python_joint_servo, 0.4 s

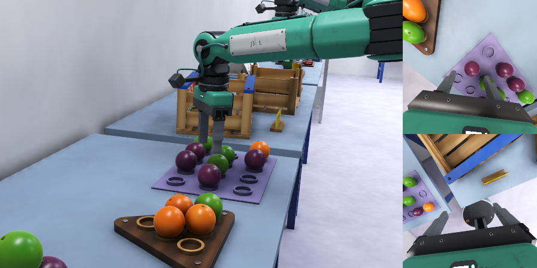R joints 93 10 -82 86 -88 99 -104, 576 52 266, 0 0 -100, 0 -100 0, 110. L joints 91 78 -101 91 89 -80 65, 539 577 117, 0 1 -100, 78 -62 0, 68. Torso joints 684. Camera 70 1473 415, 46 -85 -27, -87 -49 4
right.servo_j([1.625, 0.177, -1.430, 1.505, -1.528, 1.724, -1.807])
right.gripper.move(0.110)
left.servo_j([1.583, 1.356, -1.755, 1.586, 1.560, -1.392, 1.127])
left.gripper.move(0.068)
torso.move(0.684)

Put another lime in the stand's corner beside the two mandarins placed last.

right.servo_j([1.626, 0.176, -1.430, 1.505, -1.528, 1.725, -1.806])
left.servo_j([1.558, 1.252, -1.758, 1.667, 1.543, -1.364, 1.206])
